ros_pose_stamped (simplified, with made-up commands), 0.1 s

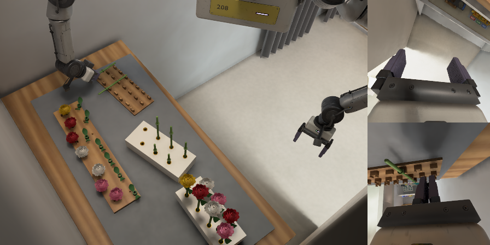R 84 -579 901, -50 29 -81, -49 -87 -1, 6. L 253 336 956, 31 -14 -94, -42 -91 0, 94. Base. Camera 1001 1 2131, -53 -10 -84, -22 98 2
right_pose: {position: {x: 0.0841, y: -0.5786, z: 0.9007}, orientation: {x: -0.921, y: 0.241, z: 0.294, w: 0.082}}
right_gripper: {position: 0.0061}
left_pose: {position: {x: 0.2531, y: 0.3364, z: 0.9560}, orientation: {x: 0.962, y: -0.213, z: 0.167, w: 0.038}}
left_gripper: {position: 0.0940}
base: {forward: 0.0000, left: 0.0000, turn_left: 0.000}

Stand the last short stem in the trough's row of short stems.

right_pose: {position: {x: 0.1085, y: -0.5511, z: 0.9167}, orientation: {x: -0.951, y: 0.194, z: 0.232, w: 0.056}}
right_gripper: {position: 0.0055}
left_pose: {position: {x: 0.2532, y: 0.3376, z: 0.9564}, orientation: {x: 0.962, y: -0.213, z: 0.167, w: 0.038}}
base: {forward: -0.0001, left: 0.0001, turn_left: 0.000}
